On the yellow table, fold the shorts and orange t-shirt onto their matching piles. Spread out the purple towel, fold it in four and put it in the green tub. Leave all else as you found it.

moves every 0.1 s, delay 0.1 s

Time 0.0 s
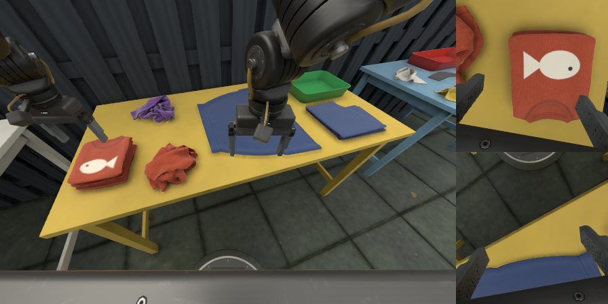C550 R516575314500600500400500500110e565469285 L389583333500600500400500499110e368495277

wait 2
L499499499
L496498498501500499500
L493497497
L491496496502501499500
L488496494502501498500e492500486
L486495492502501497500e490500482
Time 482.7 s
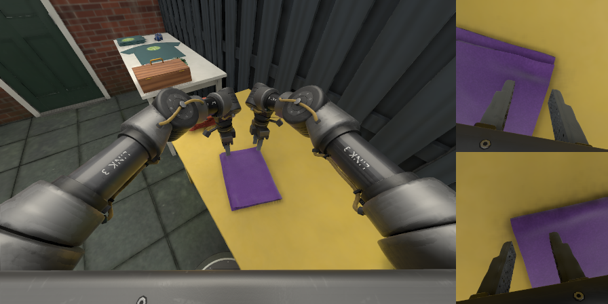C550 R535644383498599487521488403042e549556330 L497644374508599489478512597042e465555326

R500506501 L499506502
R501506501 L499506502
R500506501 L499506502
R499506501 L499506501
R500506500 L500506501
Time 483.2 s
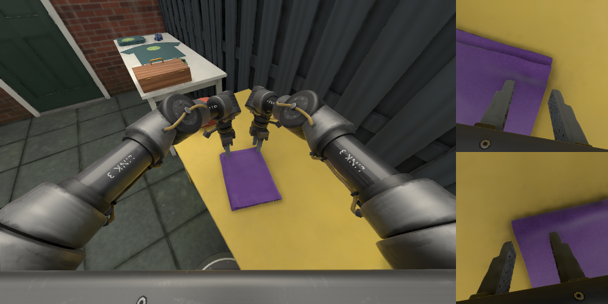C550 R535647383498599487521488403042e547559330 L497647375508599489478512597042e467558325

R500506500 L500506501
R500506500 L500506500
R500506500 L500506500
R500506500 L499506500
R500506500 L500507500
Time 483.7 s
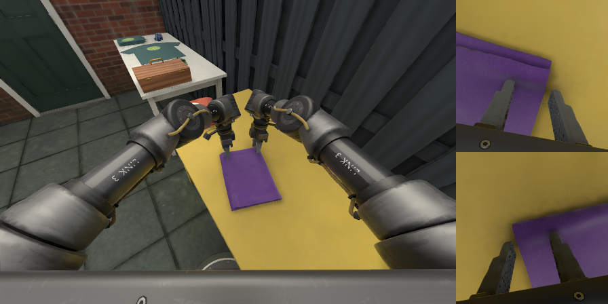C550 R535650383498599487522488403042e546561330 L497650376508599489478512597042e468561324

R500506500 L500507500
R500506500 L500507500
R500507500 L500506500
R500507499 L500506500
R500506499 L500506500
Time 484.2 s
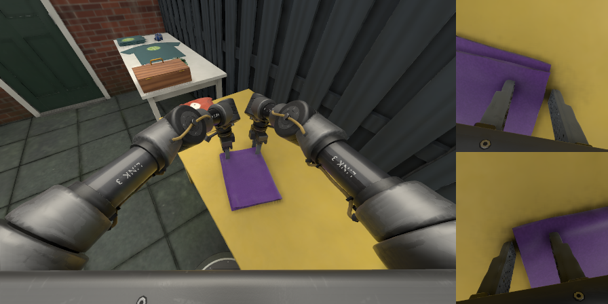C550 R535653383498599487521488403042e545564329 L497653376508599489478512597042e469564324

R500500500 L500500500
hold
hold
hold
hold
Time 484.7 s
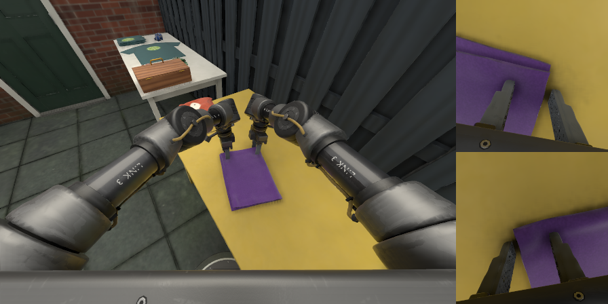C550 R535653383498599487521488403042e545564329 L497653376508599489478512597042e469564323

hold
R500501500
R500502500 L500502500
hold
R500503499 L500502500
L500503500
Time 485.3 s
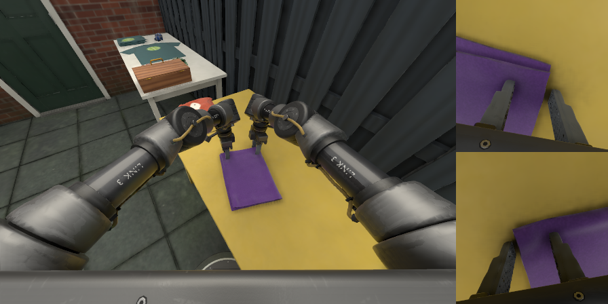C549 R535653384498599487521488403042e545564329 L497653376508599489478512597042e469564324

hold
hold
hold
R500503499499500500460 L500503500500500500460
R500503499499500500460 L500503500500500500460
R500503500500500500462 L500503500500500500460
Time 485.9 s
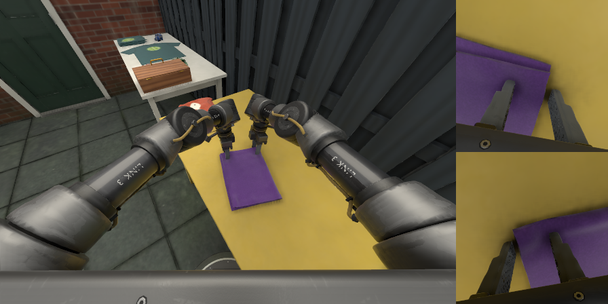C549 R535653384498599487521488403038e545564329 L497653376508599489478512597042e469564324

hold
L500503501500500500490
L500504502500500500493
L500504501500500500492
L500504501500500500491
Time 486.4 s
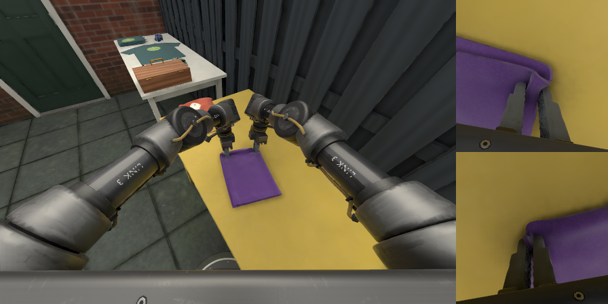C549 R535653384498599487521488403005e546564330 L497653376508599489478512597017e469564324

L500504501500500500493
L500504502500500500494
L499503502500500500494
R501503501 L499504502500500500494
hold
